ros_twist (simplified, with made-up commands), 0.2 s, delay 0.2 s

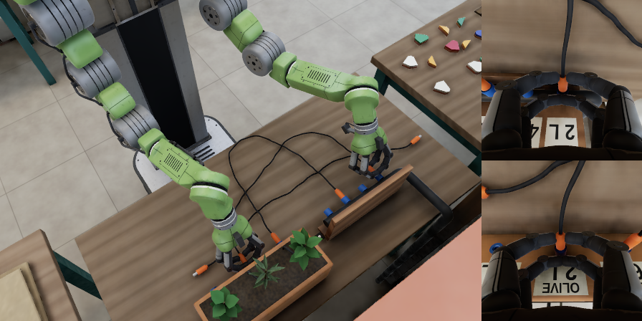R 641 -118 749, 49 0 -87, -2 100 -1, 8, tips 19 -13 130, 18 11 131, -18 5 129, -18 -5 129. L 638 322 749, 47 0 -88, 0 100 0, 7, tips 19 12 130, 18 -10 131, -18 -4 131, -18 5 131. Base. Camera 883 -240 1703, -45 25 -86, 56 82 -5

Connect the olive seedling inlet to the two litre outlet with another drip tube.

right_twist: {linear: {x: 0.010, y: -0.001, z: 0.004}, angular: {x: 0.00, y: -0.05, z: 0.00}}
right_gripper: {position: 0.000}
right_thumb: {thumb_x: 0.000, thumb_y: 0.005, thumb_z: -0.005}
right_index: {index_x: 0.000, index_y: -0.005, index_z: -0.008}
right_middle: {middle_x: 0.000, middle_y: -0.005, middle_z: -0.008}
right_ring: {ring_x: 0.000, ring_y: 0.005, ring_z: -0.008}
left_twist: {linear: {x: 0.013, y: -0.001, z: 0.008}, angular: {x: -0.01, y: -0.02, z: 0.00}}
left_gripper: {position: 0.000}
left_thumb: {thumb_x: 0.000, thumb_y: 0.000, thumb_z: 0.000}
left_index: {index_x: 0.002, index_y: 0.003, index_z: -0.005}
left_middle: {middle_x: 0.000, middle_y: 0.000, middle_z: 0.000}
left_ring: {ring_x: 0.000, ring_y: 0.000, ring_z: 0.000}
cmd_vel: {linear: {x: -0.002, y: 0.000}, angular: {z: 0.00}}
